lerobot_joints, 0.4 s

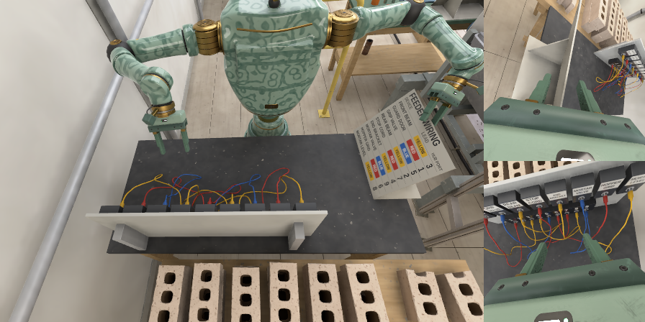R joints 105 77 -88 123 105 -91 71, 470 -341 342, 50 4 -87, 7 -100 -1, 70. L joints 101 117 -102 100 146 -68 -1, 329 557 260, 59 -41 -70, 0 -86 51, 50. Torso joints 377. Base. Camera 893 -74 969, -51 -6 -86, 0 100 -7
{"right_j1.pos": 105.3, "right_j2.pos": 76.7, "right_j3.pos": -88.2, "right_j4.pos": 123.1, "right_j5.pos": 105.1, "right_j6.pos": -90.7, "right_j7.pos": 71.2, "right_grip.pos": 63, "left_j1.pos": 101.4, "left_j2.pos": 116.6, "left_j3.pos": -102.4, "left_j4.pos": 99.7, "left_j5.pos": 145.7, "left_j6.pos": -68.4, "left_j7.pos": -1.4, "left_grip.pos": 46, "t1.pos": 377.1, "forward.pos": 0.0, "left.pos": 0.0, "turn_left.pos": 0.0}

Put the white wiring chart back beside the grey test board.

{"right_j1.pos": 105.3, "right_j2.pos": 76.7, "right_j3.pos": -88.2, "right_j4.pos": 123.1, "right_j5.pos": 105.1, "right_j6.pos": -90.7, "right_j7.pos": 71.2, "right_grip.pos": 63, "left_j1.pos": 101.6, "left_j2.pos": 115.5, "left_j3.pos": -104.7, "left_j4.pos": 100.3, "left_j5.pos": 144.4, "left_j6.pos": -65.0, "left_j7.pos": -2.4, "left_grip.pos": 46, "t1.pos": 377.1, "forward.pos": 0.1, "left.pos": 0.0, "turn_left.pos": 0.0}
